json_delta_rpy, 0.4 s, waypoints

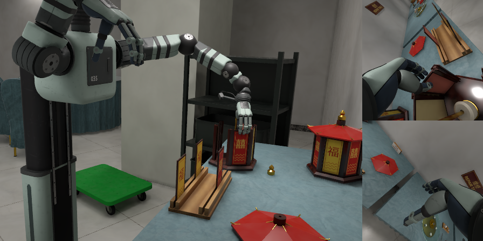R 428 -364 460, 0 0 -100, 100 0 0, 81, tips 13 -10 103, 18 89 104, 3 90 105, -11 90 102. L 554 332 169, 0 -1 -100, -42 91 -1, 19, tips 13 -23 105, 18 -55 105, 3 -56 105, -11 -56 102. Base. Camera 783 -920 487, -35 91 -22, 93 37 4

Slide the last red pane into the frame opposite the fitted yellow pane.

{"right": {"position": {"x": -0.8, "y": 0.0, "z": 0.3}}, "left": {"position": {"x": -3.4, "y": -52.9, "z": 58.6}, "rotation": {"roll": 0.1, "pitch": -0.4, "yaw": 14.6}, "thumb": {"thumb_x": 0.0, "thumb_y": 0.1, "thumb_z": 0.0}, "index": {"index_x": 0.0, "index_y": 0.7, "index_z": 0.0}, "middle": {"middle_x": 0.0, "middle_y": -0.1, "middle_z": 0.0}, "ring": {"ring_x": 0.0, "ring_y": 0.3, "ring_z": 0.1}}, "base": {"forward": 0.1, "left": 0.1, "turn_left": 0.0}}
